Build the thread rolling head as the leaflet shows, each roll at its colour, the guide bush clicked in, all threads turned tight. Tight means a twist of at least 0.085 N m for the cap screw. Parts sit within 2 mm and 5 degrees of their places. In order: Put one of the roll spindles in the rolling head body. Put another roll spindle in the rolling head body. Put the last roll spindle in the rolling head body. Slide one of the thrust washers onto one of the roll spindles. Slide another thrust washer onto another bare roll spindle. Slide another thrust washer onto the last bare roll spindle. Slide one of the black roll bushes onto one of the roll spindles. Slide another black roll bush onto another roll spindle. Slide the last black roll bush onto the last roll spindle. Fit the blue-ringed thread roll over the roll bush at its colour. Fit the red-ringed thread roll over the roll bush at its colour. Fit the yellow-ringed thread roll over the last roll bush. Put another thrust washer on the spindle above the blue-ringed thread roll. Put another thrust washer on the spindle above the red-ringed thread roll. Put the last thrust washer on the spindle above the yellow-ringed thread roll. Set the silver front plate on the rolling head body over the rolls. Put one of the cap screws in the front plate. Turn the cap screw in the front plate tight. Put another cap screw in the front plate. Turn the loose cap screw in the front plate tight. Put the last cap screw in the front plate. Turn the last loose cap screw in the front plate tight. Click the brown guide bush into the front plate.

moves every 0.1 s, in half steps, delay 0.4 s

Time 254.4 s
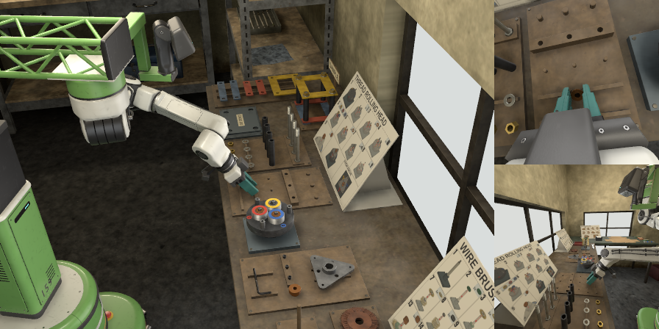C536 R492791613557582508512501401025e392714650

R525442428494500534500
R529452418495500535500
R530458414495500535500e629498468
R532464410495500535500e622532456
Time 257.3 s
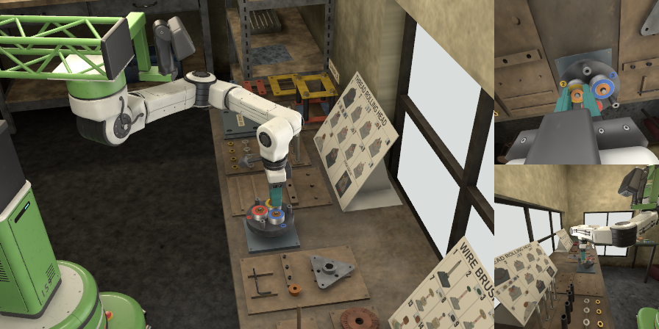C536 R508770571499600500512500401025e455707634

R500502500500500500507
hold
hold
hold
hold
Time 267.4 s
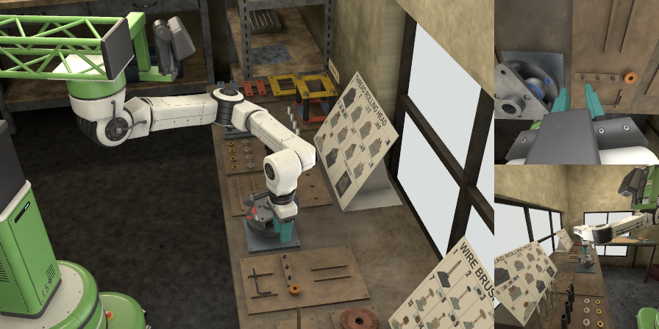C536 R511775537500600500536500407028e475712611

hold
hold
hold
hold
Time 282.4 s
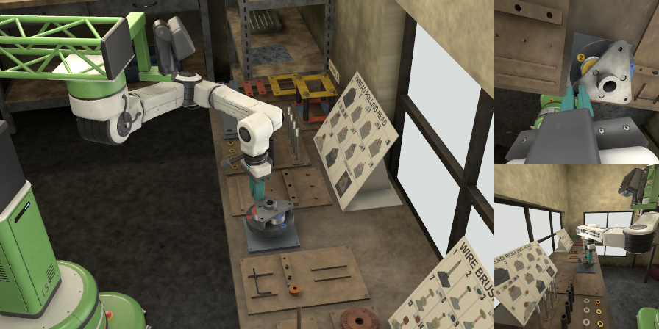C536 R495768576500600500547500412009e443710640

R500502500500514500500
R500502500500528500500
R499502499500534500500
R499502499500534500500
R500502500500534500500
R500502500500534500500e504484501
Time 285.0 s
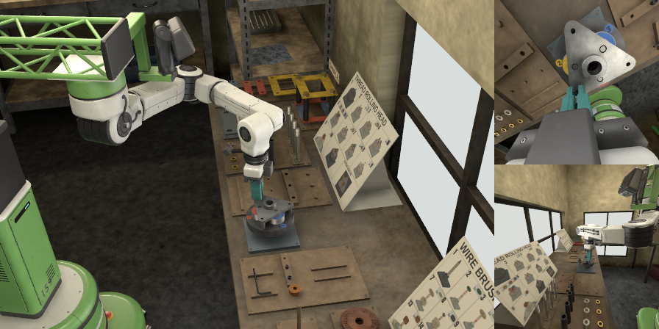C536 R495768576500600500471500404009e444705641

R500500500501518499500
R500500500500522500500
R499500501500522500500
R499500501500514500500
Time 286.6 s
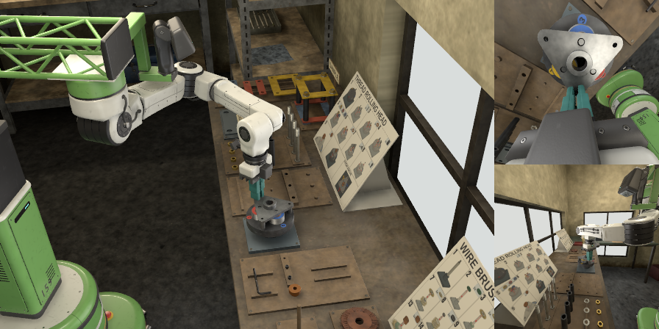C536 R495768576500600500438500422008e445702641

R500500500503522500500
R500500500503514500500
R500500500500506500500
hold
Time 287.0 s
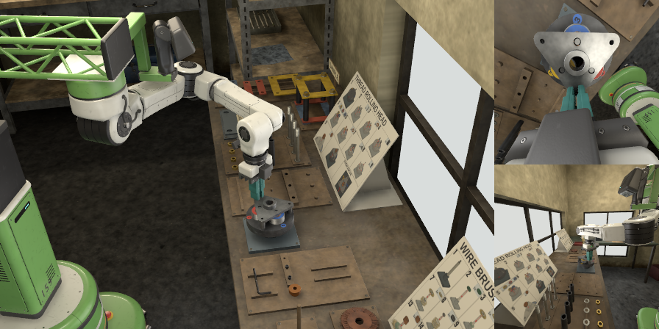C536 R495768576500600499432500427008e444702642

hold
R500500500500510500500e497510500
R500500500500520500500e494528497
R500500500500524500500
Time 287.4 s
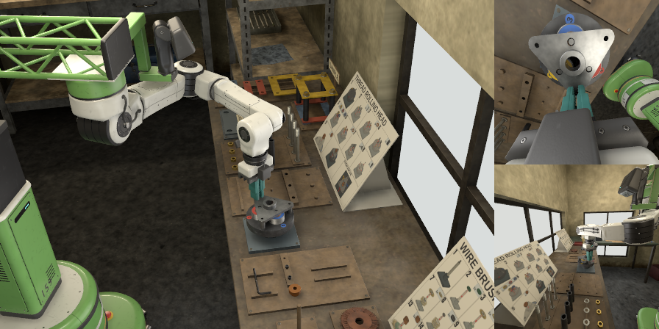C536 R495768576500600500425500433008e445702641

R500500500500522500500
R500500500500514500500
hold
hold
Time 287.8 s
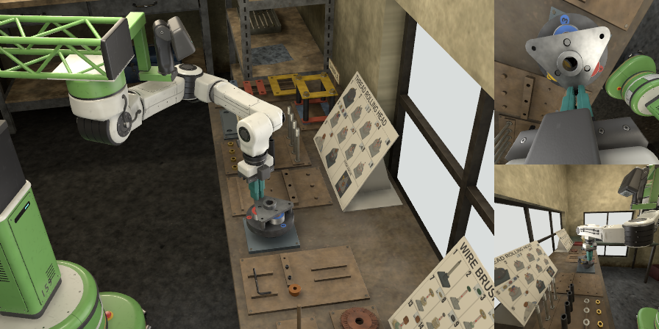C536 R495768576500600500420500440009e444704641

R500500500500502500510
hold
hold
hold
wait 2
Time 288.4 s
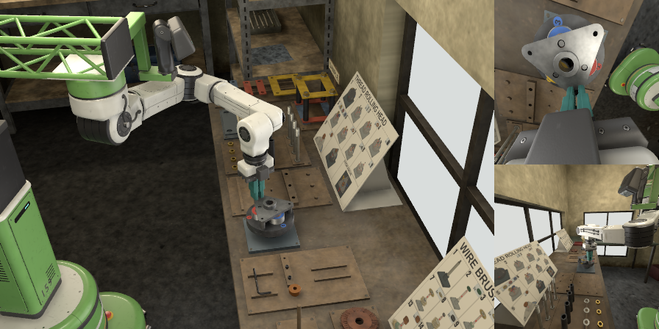C536 R495768576500600500415500447009e444705641

R500498500
R500484500500498500500
R501468499500492500500
R503454492501480499500
R504450484500470500500e516492493
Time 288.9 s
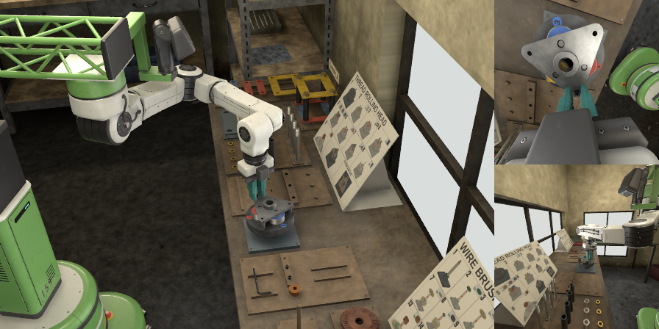C536 R495768576500600500415500447019e444705641

R510454470500464500500e530502482
R516466456500460500500e543500475
R519486445500460500500
R519502442500460500500
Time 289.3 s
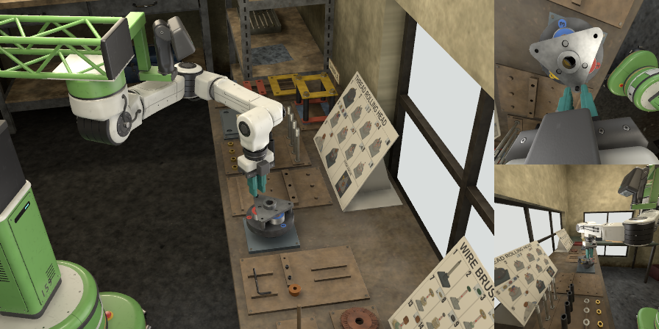C536 R495763575500600500419500442019e445702641

R520514441500460500500
R520522441500460500500
R519528445500460500500
R519530448500462500500
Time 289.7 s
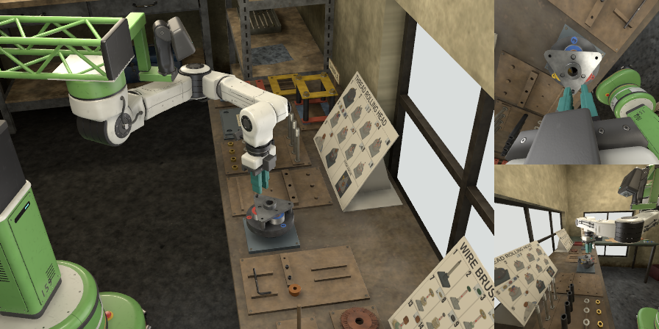C536 R498756567500600500438500422019e453702636

R519532448500462500500
R519534448499460499500e531522458
R517536449499460499500
R519536451500460500500
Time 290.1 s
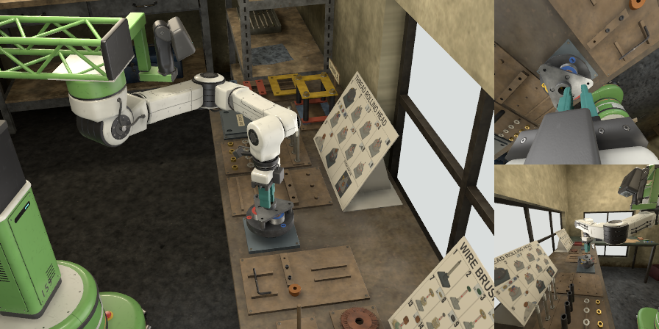C536 R502760555500600500463500407019e463707627

R517538449500460500500
R516538451500460500500
R516538453499462499500
R516540453499462499500
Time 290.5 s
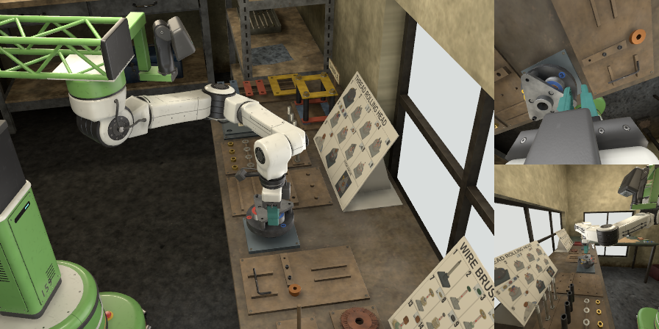C536 R506767544500600500491500400019e470712619

R516540456501464499500e517522458
R514540458501468499500e516520459
R512532466500480500500e510516468
R509526475
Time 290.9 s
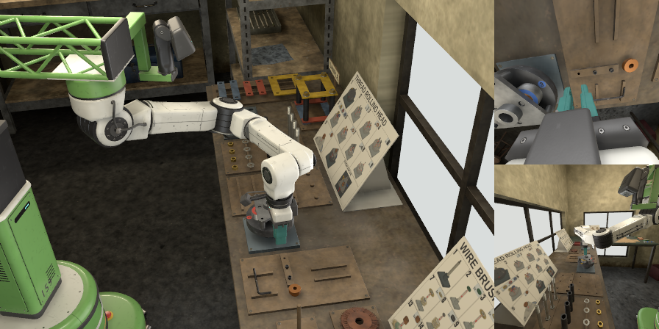C536 R509775534499600500519500402019e474718609

R504514487
R501506496
hold
hold
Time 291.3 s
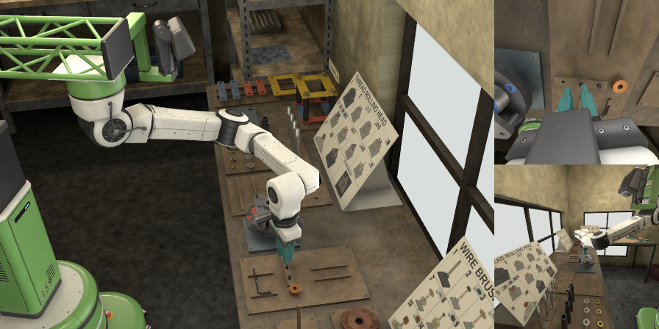C536 R512783526499600500540501408019e477723600

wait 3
R500510500
R500522500
R499524501
R499516501
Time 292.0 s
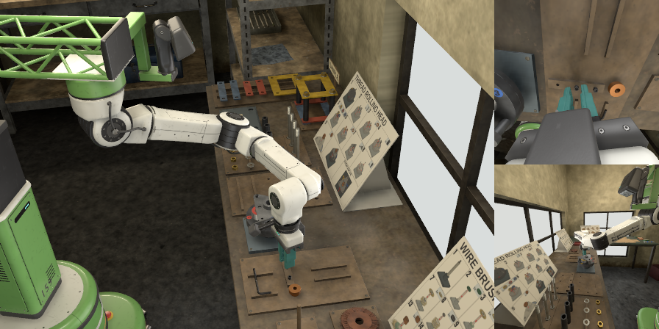C536 R513785524499600500540500409019e478724598

R500506500
hold
hold
R500500500499500499481
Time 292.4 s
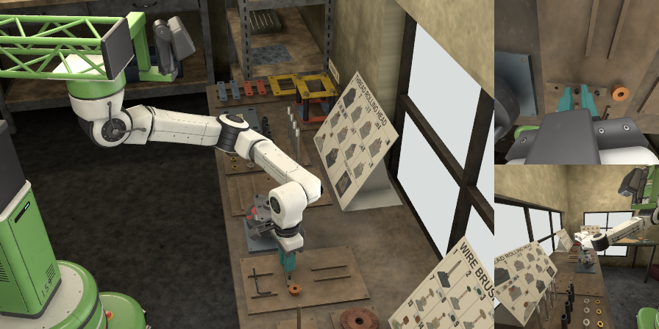C536 R513789524499600500540500408019e477726598

hold
hold
hold
hold
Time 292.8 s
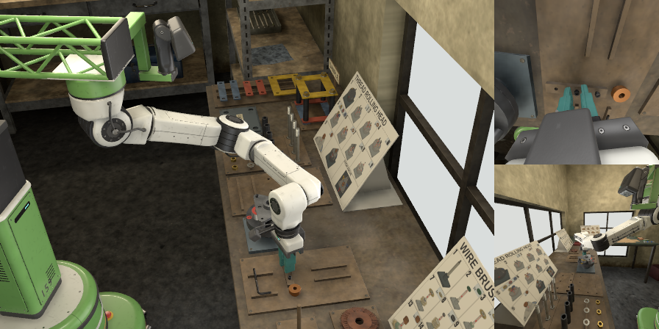C536 R513790524500600500540500409019e477726598

hold
R500496500
R500484500
R499468501
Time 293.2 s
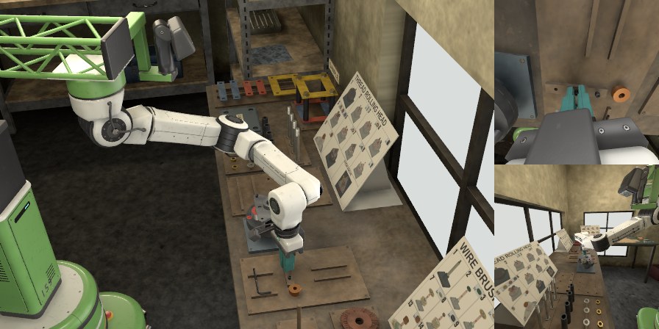C536 R513790524500600499540499409009e476726598

R500450506
R501434513e510462516
R504430538
R508436568
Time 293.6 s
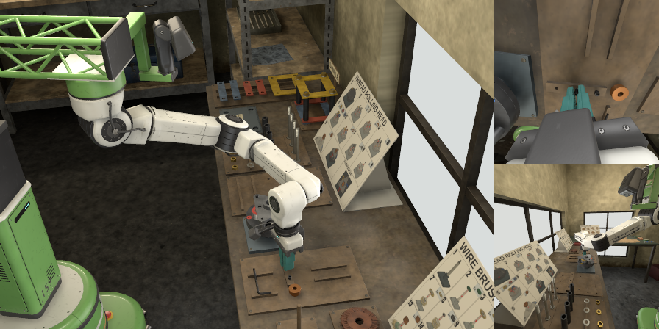C536 R513788524500600499540500408009e477726599

R509446589
R509452595501500501500
R509460598e463470565
R509466598e460472562
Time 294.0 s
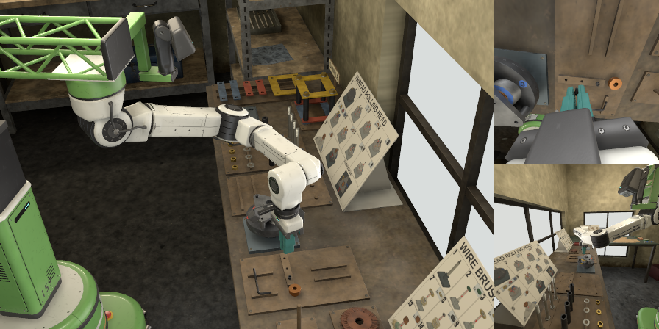C536 R514775530500600500540499408009e478719602

R509474595e457478559
R508484585
R507496564
R504504538
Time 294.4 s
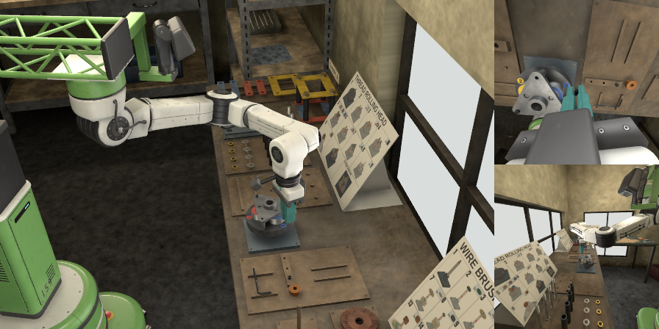C536 R516765549500600500540500408009e471714616

R501506516
hold
hold
hold
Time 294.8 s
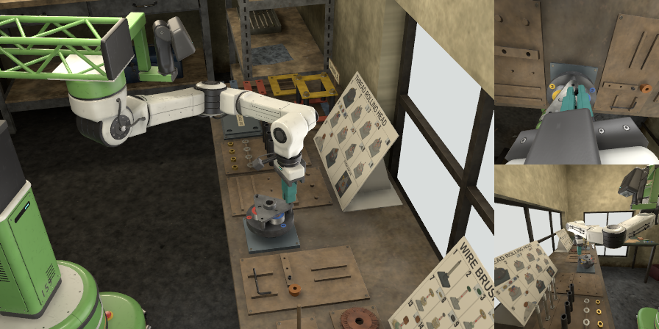C536 R517763565500600500540500409009e463711626

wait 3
R500500500
R500504500
R500508500
R500510500
R500510500
R500510500
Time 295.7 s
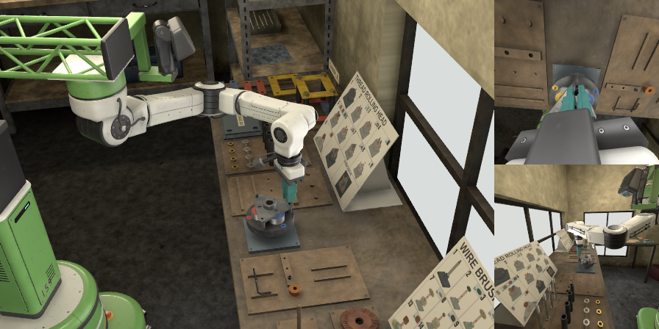C536 R518764566500600500540500409009e462711627

R500510500
R500508500
hold
hold
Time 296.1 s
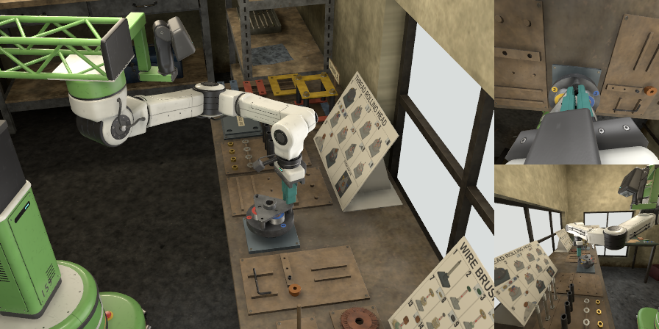C536 R518766566500600500540500409009e462713627

R500502500500544500500e501486504
R500502500500588500500
R500502500500610500500
R500502500500604500510e501482504
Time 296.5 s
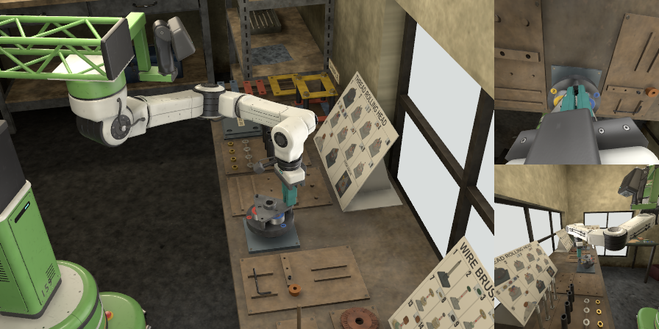C536 R518767566500600500540500409009e461714626

R500500500500568500504
hold
hold
R501500499
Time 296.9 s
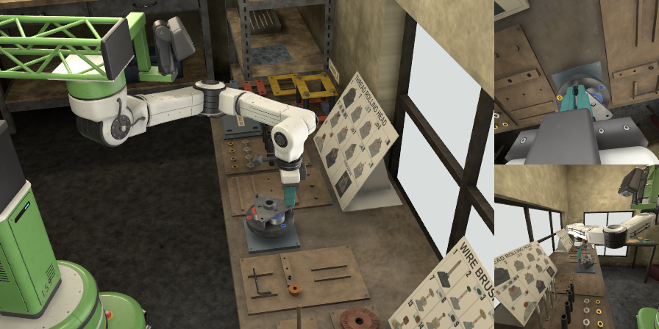C536 R518767566500600500492500400009e462711627

R510502493
R518504490500498500500
R518504502500486500500
R510500516501474499500
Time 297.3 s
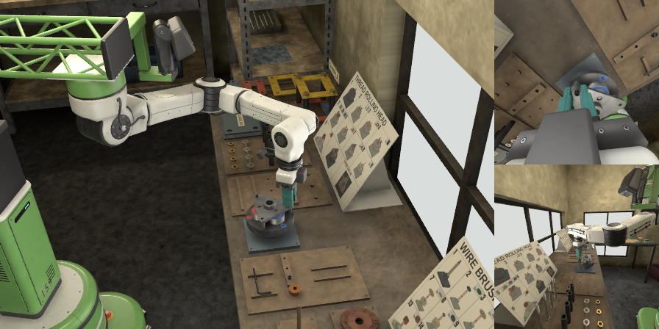C536 R518767566500600500463500407014e462709627

R481498521501478499500
R456498521501486499500
R458500502500482500500e477504520
R480500483501472501500
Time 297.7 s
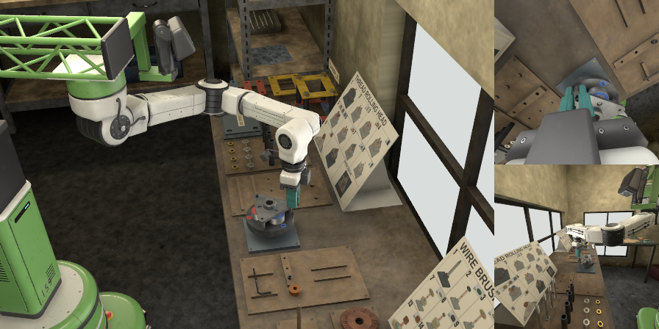C536 R521768565499600500466500406013e464709625

R520500478501478501500
R547498485500488500500
R541500505499484499500
R513500521499474499500
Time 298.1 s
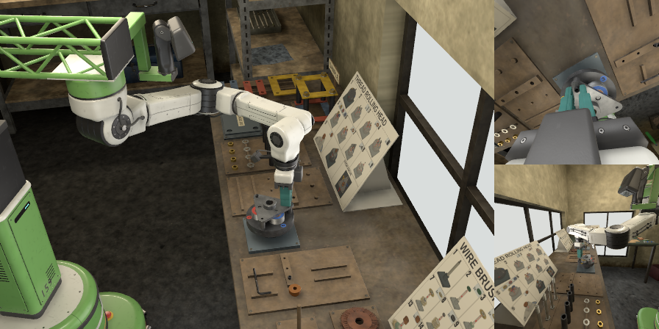C536 R515768567500600499480499402013e459711629

R476498521499480499500
R452498508500490500500e470502527
R459498490501484501500
R487500479501472501500
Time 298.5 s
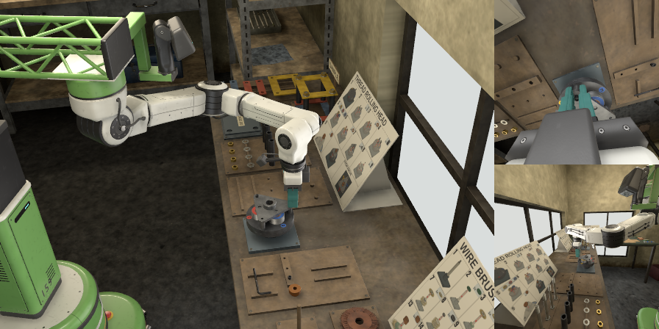C536 R521768566500600500495500400013e464711625

R526500483501478501500
R548500498500490500500
R537498514499484499500
R507498524499474499500
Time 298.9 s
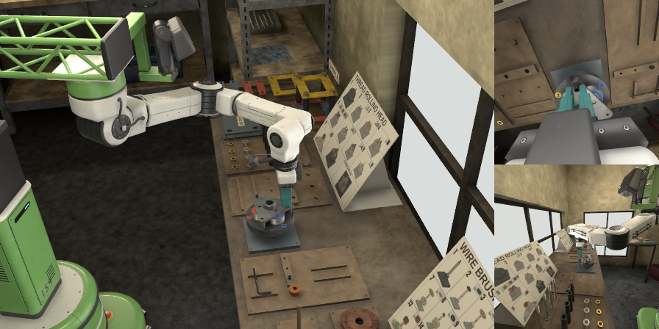C536 R515768566500600499508499400013e460712628

R472498514499480499500e476504521
R452500494500490500500e477504520
R463500480501484501500
R495500474501472501500
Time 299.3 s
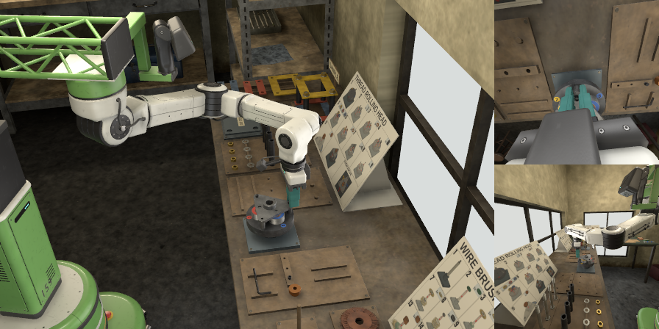C536 R521768567500600500522500403013e463712625

R530500490500478500500
R547500513
R532498524499498499500
R504498524499496499500
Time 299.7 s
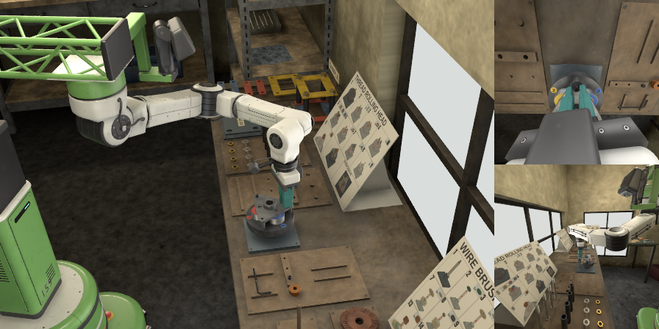C536 R515768565500600500535500406013e460714627

R469498505
R452500485500498500500e484502513
R466500474
R497500477
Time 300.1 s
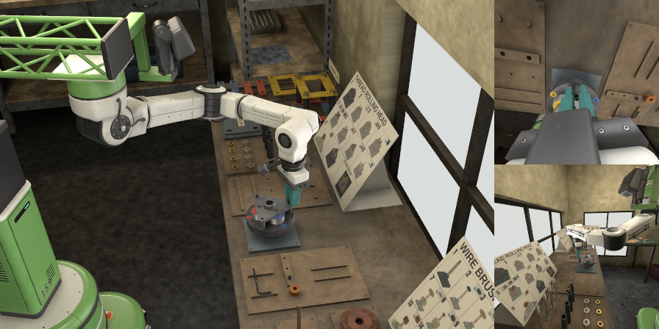C536 R521768567500600500545500411013e462714626

R528500495
R547500516
R534498526
R503498523
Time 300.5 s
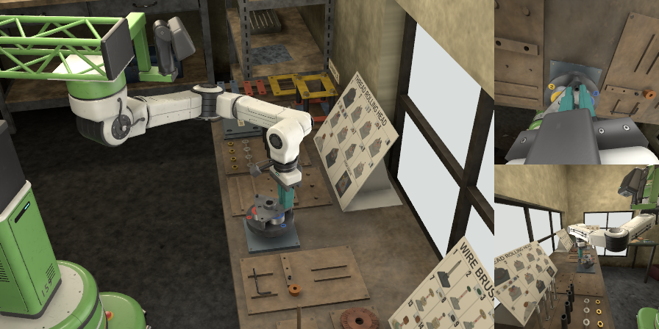C536 R515768565501600499547499412013e460714627

R470498507
R452500485
R465500476
R496500476
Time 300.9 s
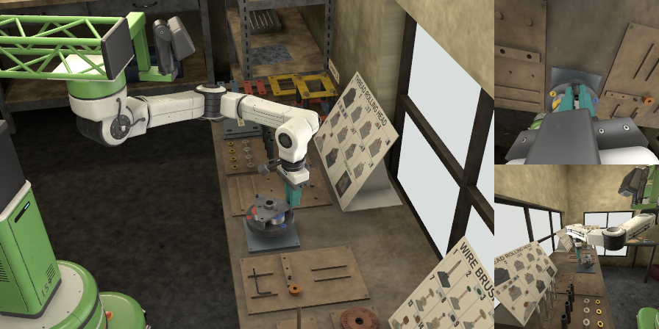C536 R520768567499600500547500412013e462714626

R530500493
R548500515e520482489
R535498527e504486501
R504498524
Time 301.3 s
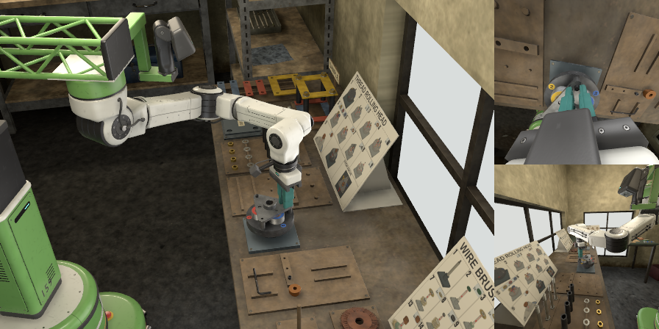C536 R515768565501600499547499412013e460716627

R469498505
R451500484
R465500476
R496500476
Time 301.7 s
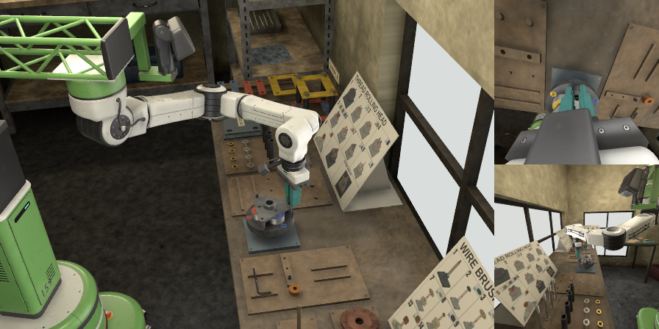C536 R521768567500600500547500412013e462713626

R531500495
R547498516
R532498524
R504498524e487490515
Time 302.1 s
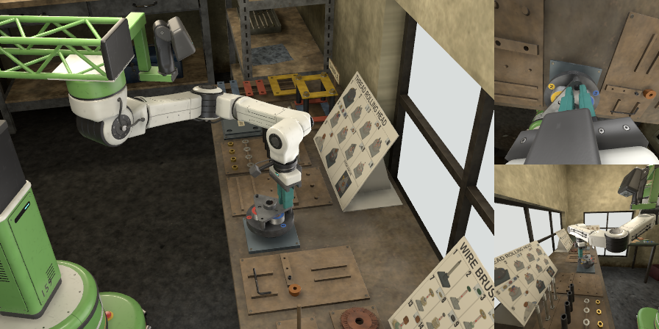C536 R515768565501600499547499412013e460715627

R470498507
R451498487
R458500488
hold
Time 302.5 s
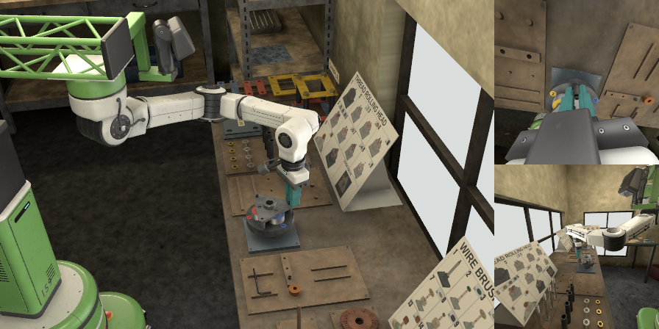C536 R520768567499600500547500412013e462714625

hold
hold
R503500494
R513500485
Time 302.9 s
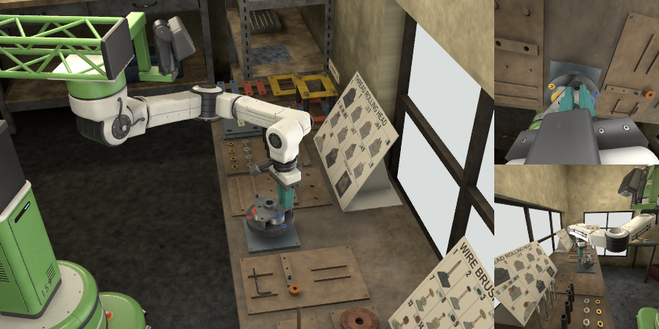C536 R514768565501600499547498412014e459715628

R534500497
R548500517
R532500524
R504498524
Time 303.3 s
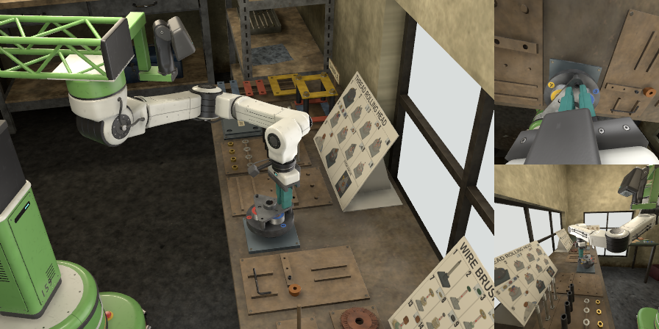C536 R514768565500600499547499412013e459715627

R470498507
R452500485e484502513
R465500476
R492500474
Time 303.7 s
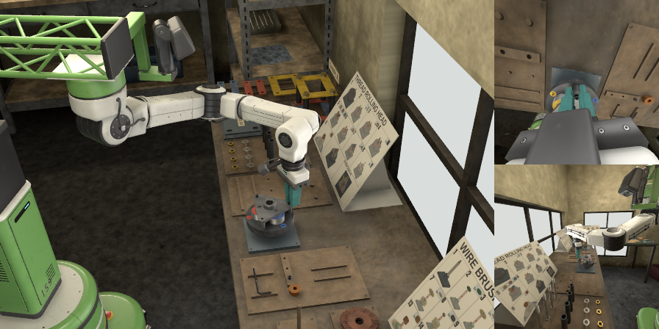C536 R520768567499600500547500412013e462714625

R516500487
R528500503
R520500509
R504500507
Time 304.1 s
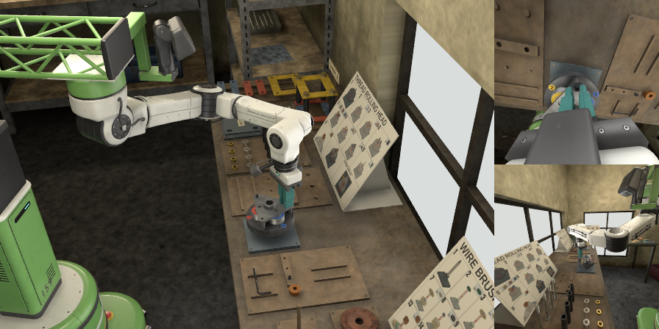C536 R515768565501600499547499412013e460715627

R497500506
hold
hold
R500500500
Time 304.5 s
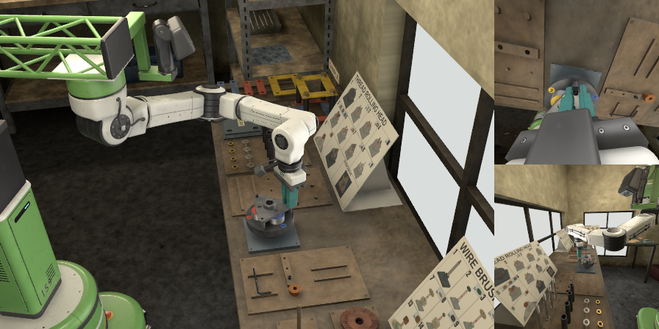C536 R518768566499600500547501412013e462714626

R500500500500500500488
hold
hold
hold
hold
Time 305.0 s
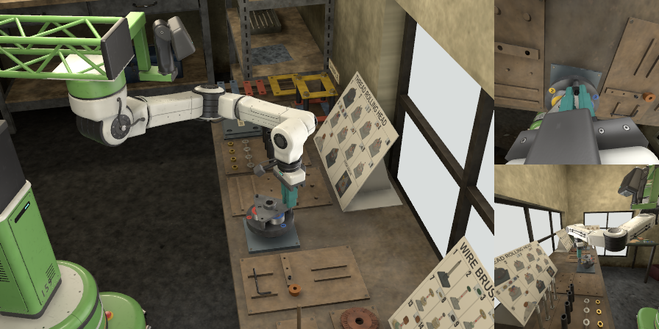C536 R518768566500600500547500412013e461715626

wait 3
R500500500500514500500
R500500500500526500500
R500500500500532500500
R500500500501534499500
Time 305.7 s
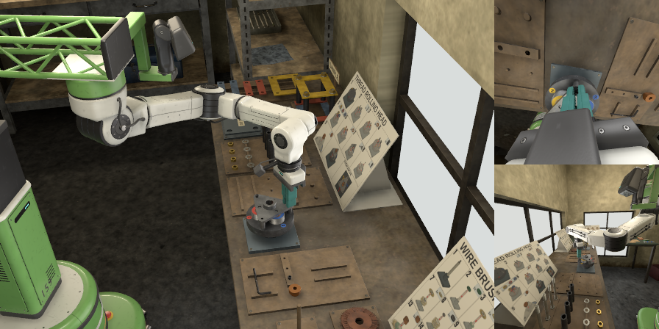C536 R518768566500600500547500412008e461715626

R500500500501536499500
R500500500500534500500e503488503
R500500500500534500500
R499500499500532500500
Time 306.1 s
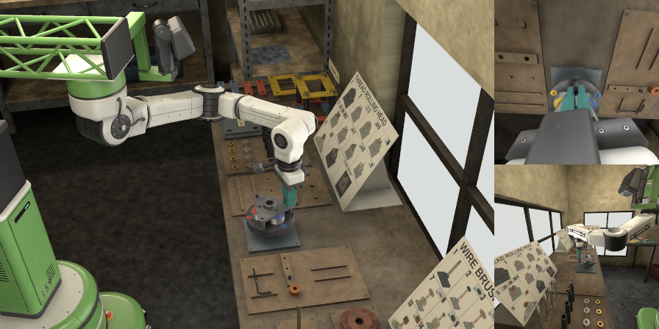C536 R518768566500600500534500406009e461714626

R497500500500520500500
hold
hold
R500500500500510500500
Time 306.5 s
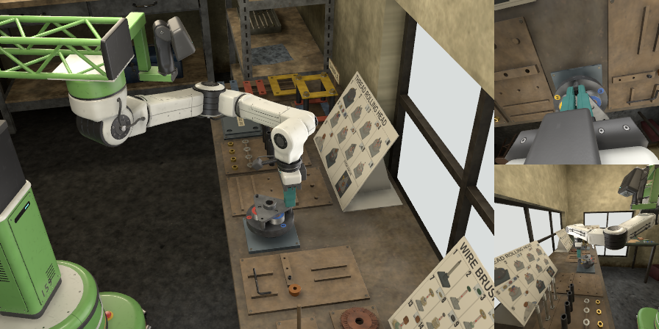C536 R518768566500600500510500400009e462712627

R500500500500520500500
R500500500500524500500
R500500500500522500500
R499500501500514500500
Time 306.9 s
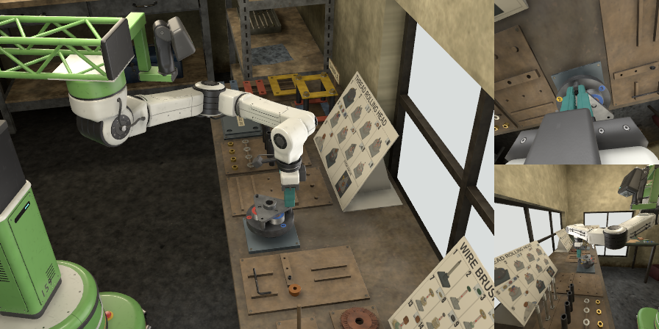C536 R518768566500600500501500400009e462712627

hold
hold
R497500500500510500500
R499500499500518500500
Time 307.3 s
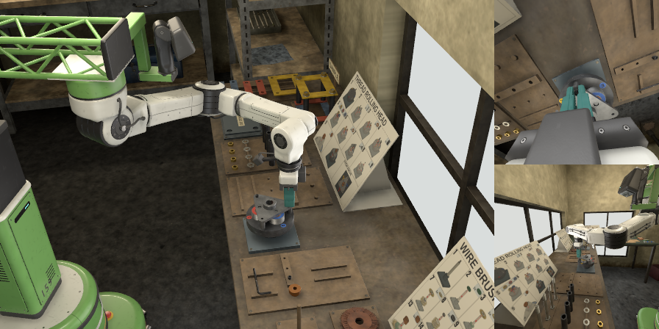C536 R518768566500600500486500401009e462711627

R500500500500522500500
R500500500500522500500e501490501
R499500501500514500500
hold
